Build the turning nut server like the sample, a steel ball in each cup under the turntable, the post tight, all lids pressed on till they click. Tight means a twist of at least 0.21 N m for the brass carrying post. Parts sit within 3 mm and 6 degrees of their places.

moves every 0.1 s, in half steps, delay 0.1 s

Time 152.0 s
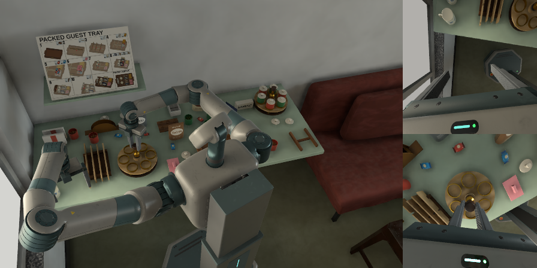C549 R430859540500600500578500437031e508791574 L381820448500600500584500554128e399736366

R504498500500646502500
R504498500500646502500
R504498500500646500500
R504498500500646500500
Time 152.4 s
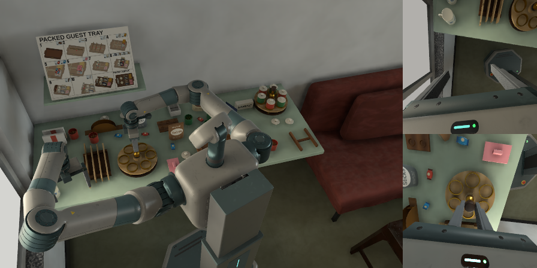C549 R430859540500600500515500401031e509792574 L381820448500600500584500554128e399736366

R504498500500646500500
R504498500500646500500
R504498500500646500500
R504498500500646500500e496512496
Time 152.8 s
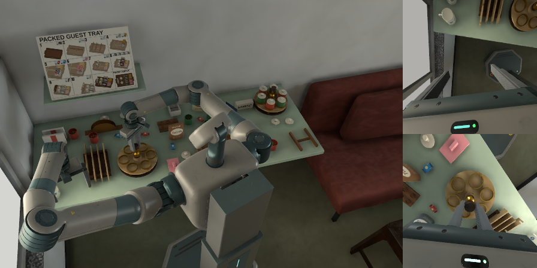C549 R430860540500600500436500424031e509792574 L381820448500600500584500554128e399736366

R504498500500646502500
R504498498500646502500
R504498498500642502500
R504498498500608502500
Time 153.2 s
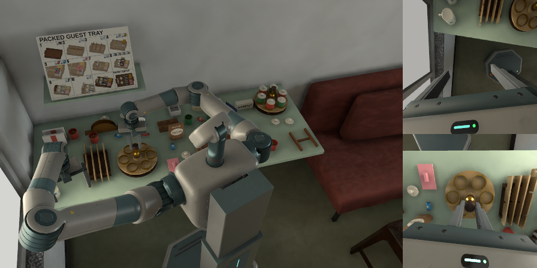C549 R430860540500600500400500498031e508793574 L381820448500600500584500554128e399735366

R504498498500562502500
hold
hold
hold
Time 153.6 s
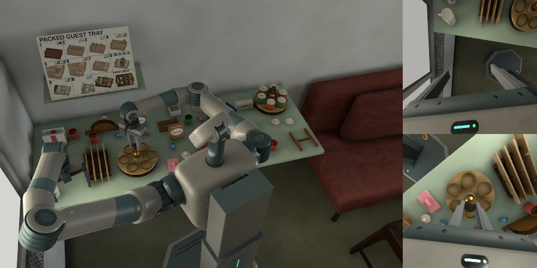C549 R430860540500600500410500544031e508794574 L381820448500600500584500554128e399735366

hold
R504498500500500502514
R504498500500500502511
hold
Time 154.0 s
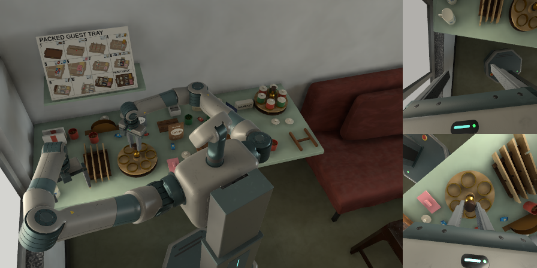C549 R430860540500600500411500545045e508794574 L381820448500600500584500554128e399735366

hold
R502498498500482500500
R502498498500438500500
R502498498500394500500
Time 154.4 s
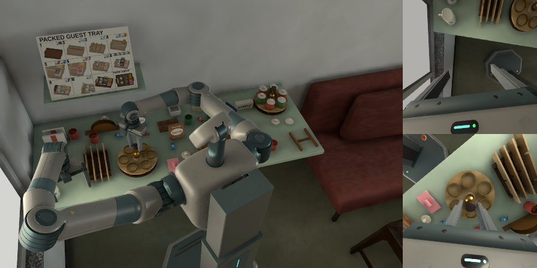C549 R430860540500600500409500540042e509794574 L381820448500600500584500554128e399735366

R502498500500366500500
R502498500500356498500
R502498500502354500500
R502498500502354500500
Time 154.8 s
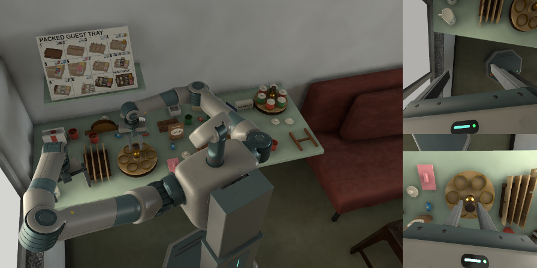C549 R430860540500600500406500467042e508793574 L381820448500600500584500554128e399735366

R504498500500354500500
R504496500500354500500
R502498500500354500500
R502498498500354500500
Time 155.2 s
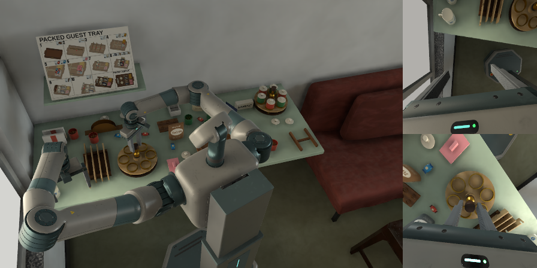C549 R430860540500600500453500412042e509792574 L381820448500600500584500554128e399735366

R502498498500354500500
R502498498500354500500
R502498500502354500500
R504498500502354500500
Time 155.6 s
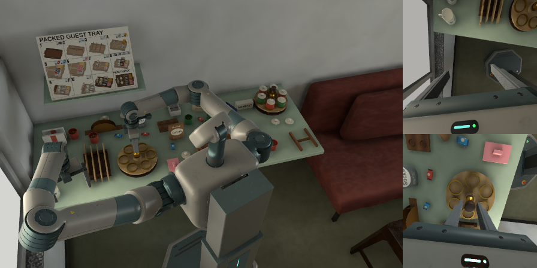C549 R430860540500600500545500411042e509792574 L381820448500600500584500554128e399735366

R504498500502354500500
R504498500500356498500
R502498500500356498500
R502498500500354498500
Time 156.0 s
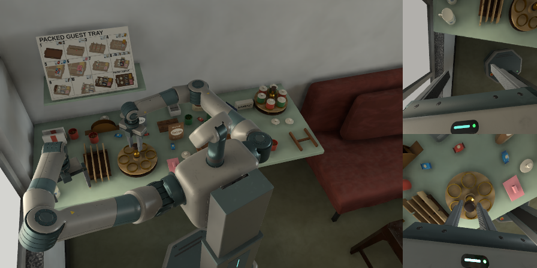C549 R430860540500600500594501465042e509791574 L381820448500600500584500554128e399735366

R502498498502354500500
R504498498502354500500
R504498500502354500500
R502498500500354498500
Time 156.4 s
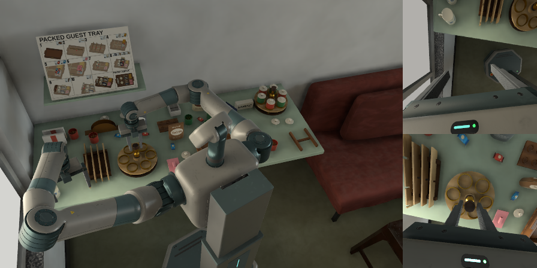C549 R430860540500600500583500556042e509790574 L381820448500600500584500554128e399735366

R502498500500354498500
R502496500500372500500
R502496500500416500500
R502496500500460500484
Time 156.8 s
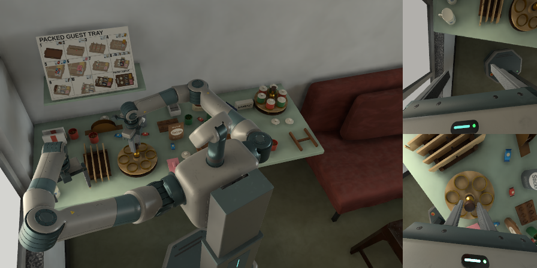C549 R430860540500600500525500597042e508790574 L381820448500600500584500554128e399735366

R502498498
hold
hold
R504498500500516502493
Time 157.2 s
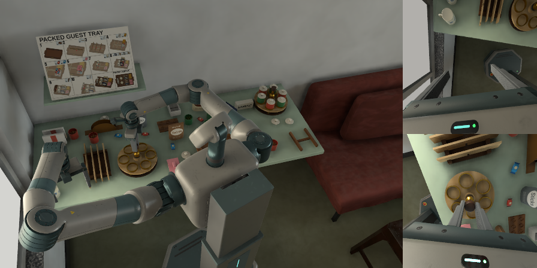C549 R430859540500600500507500600031e508790574 L381820448500600500584500554128e399735366

R504498500500558502504
R504500500500602502500
R504500500500630500500
R502500500500638500500
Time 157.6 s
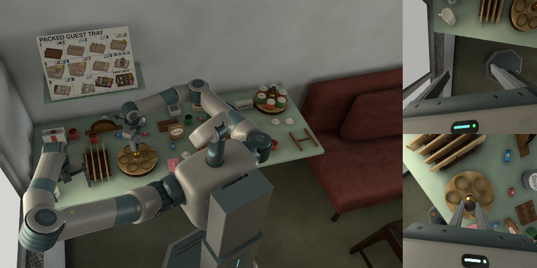C549 R430859540499600500542500591031e509790574 L381820447500600500584500554128e399735366

R502500500500640500500
R504498500498640500500
R504498500498640502500
R504498500500630502500
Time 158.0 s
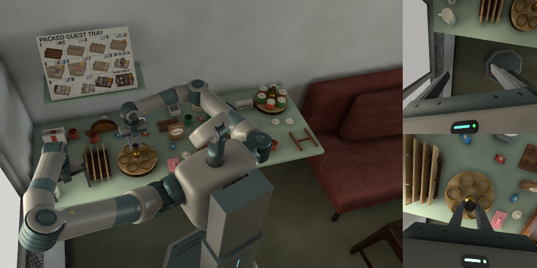C549 R430859540500600500595500532031e508790574 L381820447500600500584500554128e399735366

R504498500500606502500
R504498500500580502500
R504498500500564502500
R504498500500558502500
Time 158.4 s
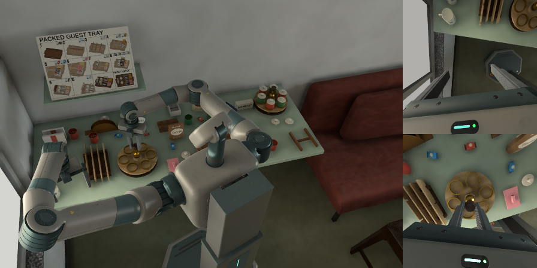C549 R430860540500600500595500468031e508791574 L381820448500600500584500554128e399735366

R504498500500556502500
R504498500500556500500
R504498500500556500500
R504498500500550500500
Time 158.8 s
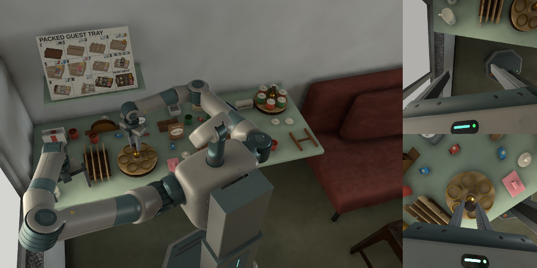C549 R430860540500600500582500443031e509791574 L381820448500600500584500554128e399735366

R504498498500534500500
hold
R504498500
hold
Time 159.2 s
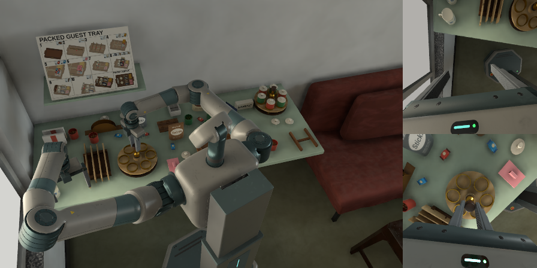C549 R430860540500600500571500430031e509791574 L381820448500600500584500554128e399735366

hold
R504498500500502500515
R504498500500502500511
hold
hold
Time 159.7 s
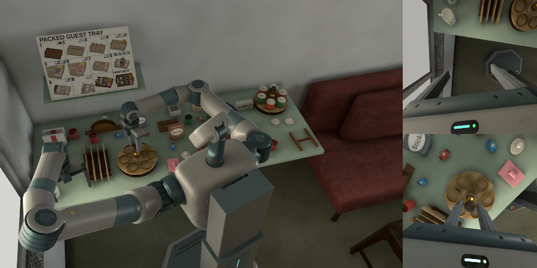C549 R430860540500600500571500429042e509791574 L381820448500600500584500554128e399735366

hold
hold
R502476498
R506454500
R516436506
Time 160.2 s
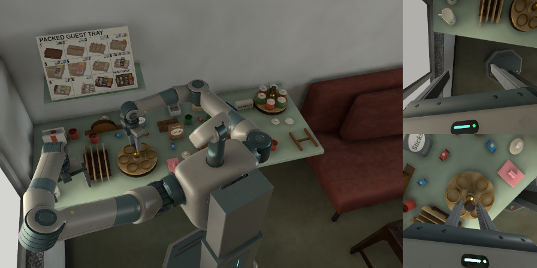C549 R430858540500600500570500429042e509791574 L381820448500600500584500554128e399735366

R536436516500502500500
R570452530
R602468545500504500500
R624484553500504500500
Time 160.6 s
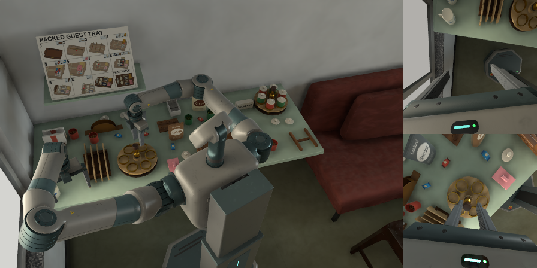C549 R437849543500600500570500428042e513785577 L381820447500600500584500554128e399735366

R634492555
R638498551500504498500
R640500549498506498500
R642500547
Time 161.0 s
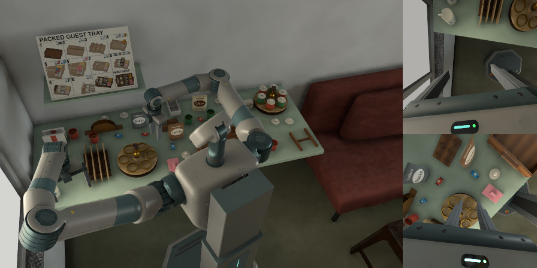C549 R459847552499600501568501427042e533784588 L381820448500600500584500554128e399735366

R642500545498506498524
R644500543
R644500541500504498500
R644500539500504498500
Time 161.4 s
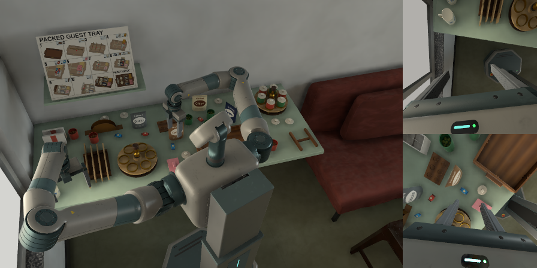C549 R482847560499600500566501425066e557785594 L381820448500600500584500554128e399736366

R646500535500506498500
R646500533
R646500529500506498500
R646500527
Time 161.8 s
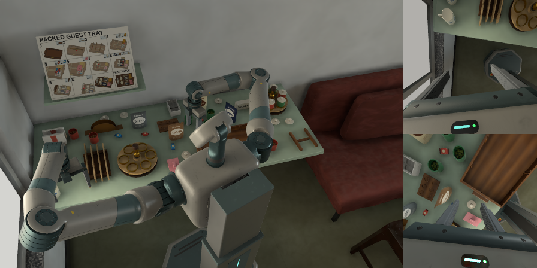C549 R507847566499600500564501423066e583787595 L381820448500600500584500554128e399736366

R646500523500504498500
R648500521500504498500e662500447 Le498500504
R648500517500506498500e662500437
R648500515e662496423
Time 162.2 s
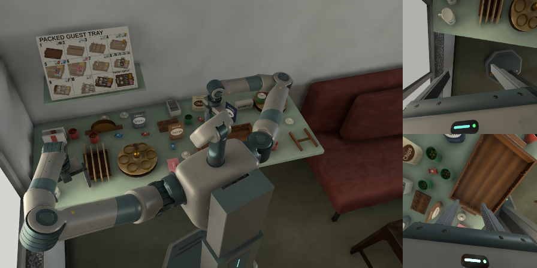C549 R531848570499600501562501421066e610788589 L381820448500600500584500554128e399736366

R646500513498506498500
R646502509
R646502507500506498500
R648506503
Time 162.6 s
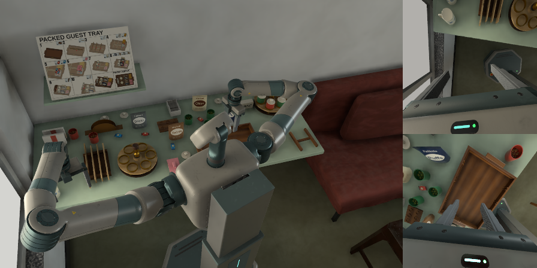C549 R555848572499600500559500420066e637788574 L381820448500600500584500554128e399736366

R648510501500504500500
R648514499500504500500
R646518497500506498500
R644524495500506498500
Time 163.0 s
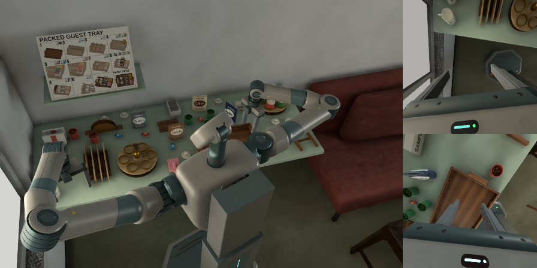C549 R583850572499600500557501418066e664789545 L381819448500600500584500554128e399736366

R642532491e575500356
R638544489500504498500
R628558487502504498500
R604576487
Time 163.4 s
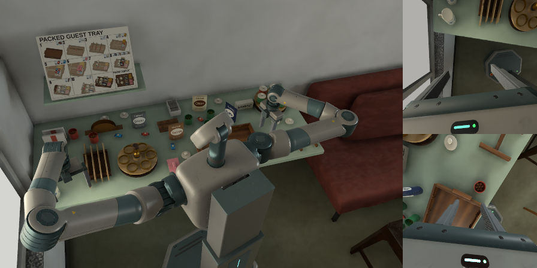C549 R606857570499600500555500416066e675788520 L381819448500600500584500554128e399736366

R574584490e520496434
R542572494500502500500e506502472
R520552498
R506528500
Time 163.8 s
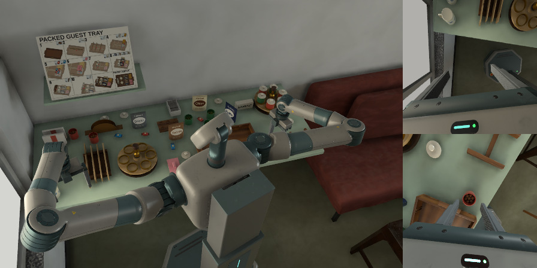C549 R616869569500600500554500416066e677788512 L381820448500600500584500554128e399736366

R502514500
hold
R500500498
hold
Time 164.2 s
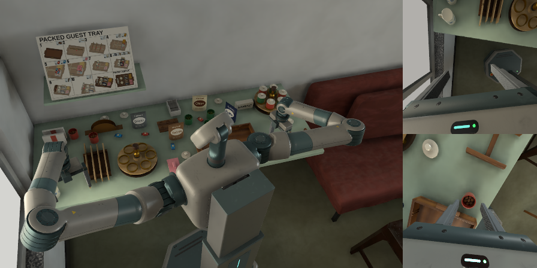C549 R616872569500600500554500416066e677788512 L381820448500600500584500554128e399736366

hold
hold
hold
R498498498
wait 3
R498512502
R498528506
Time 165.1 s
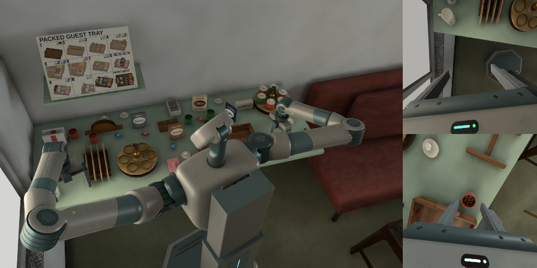C549 R616872569500600500554500416066e677788513 L381820448500600500584500554128e399736366

R498542506
R500546504
R500542500
R500536498
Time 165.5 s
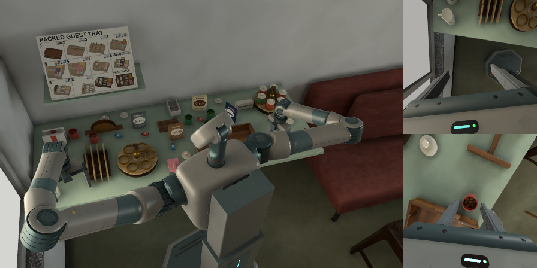C549 R615878570500600500554500416066e677788516 L381820448500600500584500554128e399736366

R500524498
R500514498
hold
R500502498
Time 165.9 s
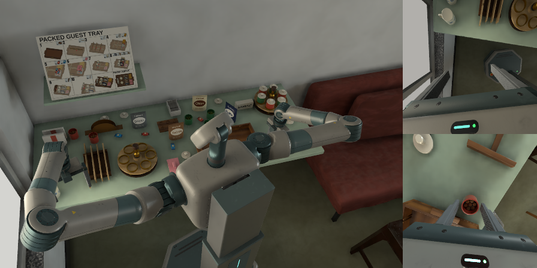C549 R615883570500600500554500416066e676788517 L381819448500600500584500554128e399736366

hold
R502498498500498500476
R502498498
hold
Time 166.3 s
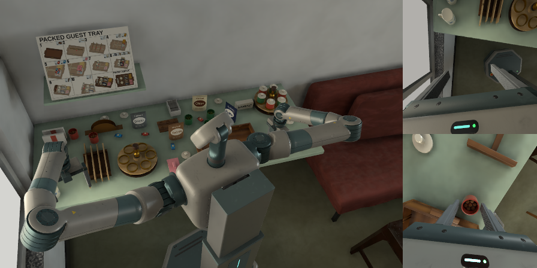C549 R615883570500600500554500416054e676788518 L381819448500600500584500554128e399736366

hold
hold
R500498498500500500492
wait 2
R500476498e500506494
R496452498e502506488
R480418498e502504492 Le500500500
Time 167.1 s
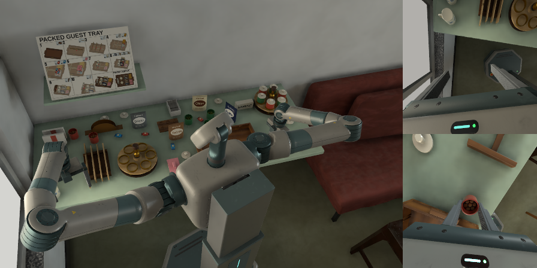C549 R615883570500600500554500416048e676788517 L381819448500600500584500554128e399736366

R462398498502498500500e496502508
R434394496500496498500e486504542 Le500498500
R408402497500494500500e474508576
R386422495500492500500
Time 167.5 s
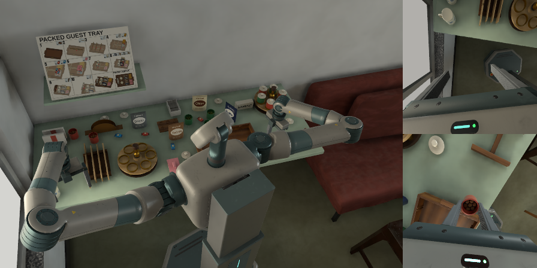C549 R608866570500600500555500417048e675789521 L381819448500600500584500554128e399735366

R374440495500492500500
R366456493500490500500
R362468489498490500500
R360478487498490502500
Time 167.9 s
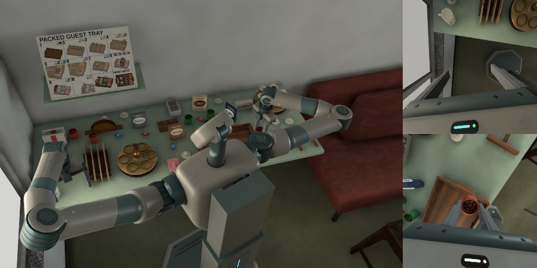C549 R590856570501600501559500419048e668789537 L381820448500600500584500554128e399735366

R360486485500492502500
R360492483500492502500
R360496481500490502500
R358498481500490502500
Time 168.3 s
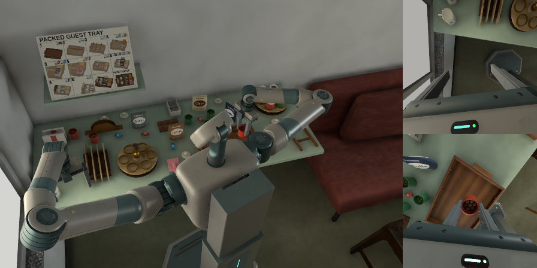C549 R566854568501600500563500422048e650789562 L381820448500600500584500554128e399735366

R358498481500490502500e347498609 Le500500500
R360498479500490502500e341496595
R360498479500490502500e340494581
R362498477500490502500e338498567
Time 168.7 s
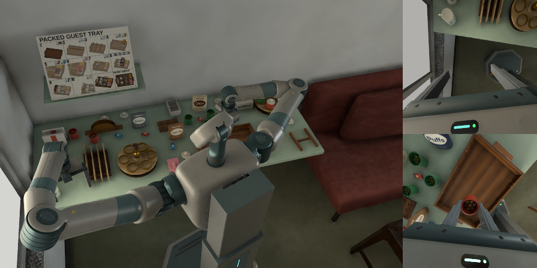C549 R539854565501600500568500427048e618789586 L381820448500600500584500554128e399735366

R362498475500490502500e336500555
R362498473500490502500e332498541
R362498471500490502500e338500531
R362498471500492502500e338500519
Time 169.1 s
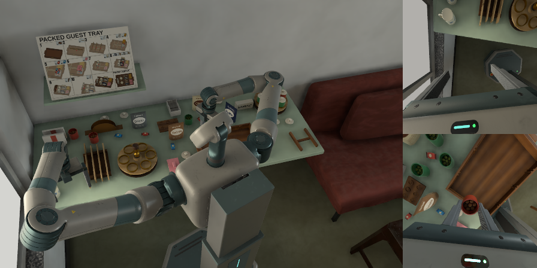C549 R519854562501600500571499430048e597789593 L381820448500600500584500554128e399735366

R364498469500492502500e344500509
R364498469502492502500e346496499
R364498467502490502500
R364498467502490502500
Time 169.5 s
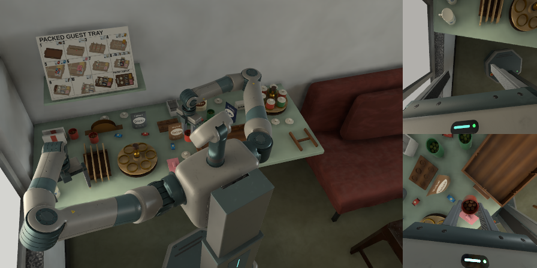C549 R492854557501600500575499434048e564788595 L381820448500600500584500554128e399736366

R366496465500490502500
R366498463500490502500
R368502463500490502500
R372514463500490502500
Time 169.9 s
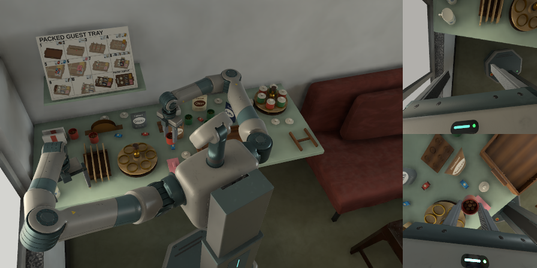C549 R472854552501600500578499438048e546788592 L381820448500600500584500554128e400736366

R380528465500492502500
R408544473502494504500
R440554482502496504500
R474548492
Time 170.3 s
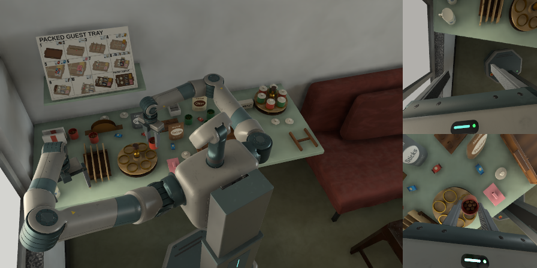C549 R449859545501600500582499442048e524792584 L381820447500600500584500554128e400736366

R492536498
R500524500
R502518500
R502516500
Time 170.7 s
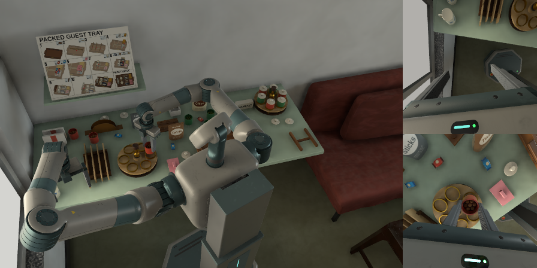C549 R447865545500600500582500443048e523795583 L381820448500600500584500554128e400736366

R502516500
R502512500
R504508500
hold
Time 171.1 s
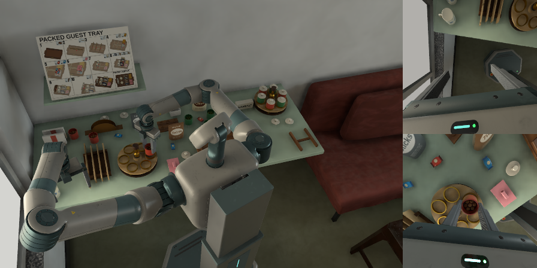C549 R447868545500600500582500443048e523797583 L381820448500600500584500554128e400736366

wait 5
R504496500
hold
hold
hold
R502498500
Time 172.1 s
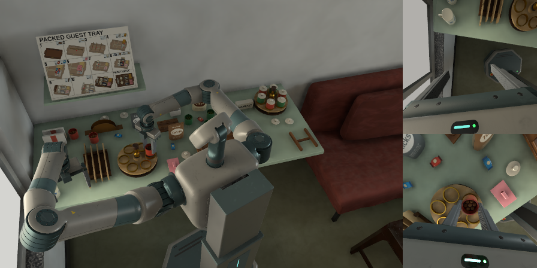C549 R447869545500600500582500443048e523798583 L381820448500600500584500554128e400736366

R502502500
R502508498
R502512496
R502512496
R502512498
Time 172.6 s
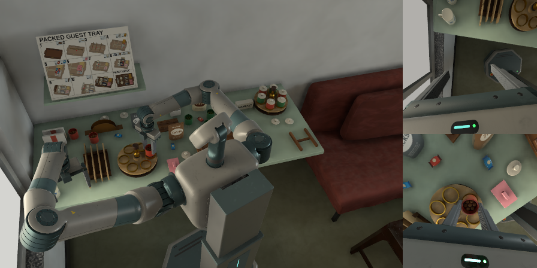C549 R447870545500600500582500443048e523798583 L381820448500600500584500554128e400736366

R502512500
R502514500
R502512500
R502512498
